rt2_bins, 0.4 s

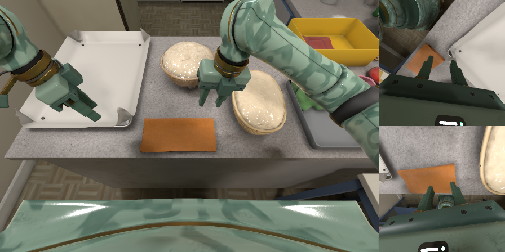R 403 -58 141, -1 19 -98, 10 -98 -19, 40. L 359 249 162, 0 -26 -97, 85 52 -14, 41. Base. Head 0 60. Camera 119 0 498, 50 0 -87, 0 -100 0

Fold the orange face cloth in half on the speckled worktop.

0 136 134 128 122 137 76 163 126 146 137 128 128 128 160 128 128 128 128 128
